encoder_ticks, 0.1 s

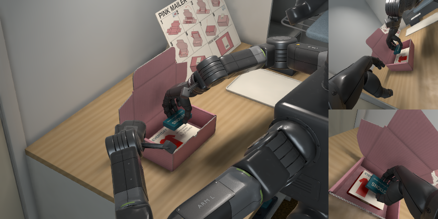R joints 77 22 -78 108 39 -91 76, 488 -5 110, 0 0 -100, 100 8 0, 40, tips 16 18 124, 21 73 125, 4 73 125, -13 72 122, -27 70 109. L joints 40 83 -39 125 100 -34 -20, 419 236 172, 22 -26 -94, -60 72 -34, 73, tips 15 -2 125, 24 -90 126, 7 -91 125, -10 -40 66, -21 -39 60. Torso joints 239. Base. Camera -302 944 1044, 54 -60 -59, -75 -67 0
2924,2294,1155,3281,2494,1011,2912,40,16,18,124,21,73,125,4,73,125,-13,72,122,-27,70,109,2508,2997,1600,3474,3181,1656,1824,73,15,-2,125,24,-90,126,7,-91,125,-10,-40,66,-21,-39,60,239,0,0,2048

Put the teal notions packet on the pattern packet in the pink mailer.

2912,2289,1148,3250,2479,1039,2900,26,15,30,123,21,68,124,4,71,124,-12,70,121,-27,70,109,2509,2997,1600,3474,3180,1655,1824,73,15,-3,125,24,-90,126,7,-91,125,-10,-40,67,-21,-39,60,239,0,0,2048
